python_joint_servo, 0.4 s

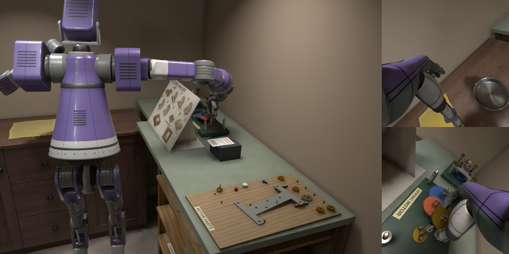R joints 96 100 -111 70 140 -42 -69, 307 -632 95, 1 -1 -100, 98 22 1, 49, tips 15 13 124, 24 78 125, 6 77 125, -10 42 56. L joints 68 43 -41 116 44 -98 48, 496 175 245, 0 0 -100, -100 0 0, 96, tips 15 12 123, 21 -106 124, 4 -106 125, -13 -107 122. Torso joints 514. Base. Camera -1315 -239 725, 91 -15 -39, -15 -99 4
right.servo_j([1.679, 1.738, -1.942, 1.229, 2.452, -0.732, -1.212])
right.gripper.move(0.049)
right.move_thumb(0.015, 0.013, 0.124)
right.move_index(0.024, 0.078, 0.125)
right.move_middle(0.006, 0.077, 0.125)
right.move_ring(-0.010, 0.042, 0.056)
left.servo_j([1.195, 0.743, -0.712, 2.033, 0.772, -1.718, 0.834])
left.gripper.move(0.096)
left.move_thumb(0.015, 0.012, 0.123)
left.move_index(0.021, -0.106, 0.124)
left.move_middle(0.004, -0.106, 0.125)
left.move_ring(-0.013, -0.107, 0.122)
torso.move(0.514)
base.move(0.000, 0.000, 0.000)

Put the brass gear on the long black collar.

right.servo_j([1.680, 1.717, -1.992, 1.210, 2.515, -0.704, -1.263])
right.gripper.move(0.034)
right.move_thumb(0.016, 0.029, 0.122)
right.move_index(0.023, 0.070, 0.124)
right.move_middle(0.006, 0.069, 0.123)
right.move_ring(-0.010, 0.042, 0.055)
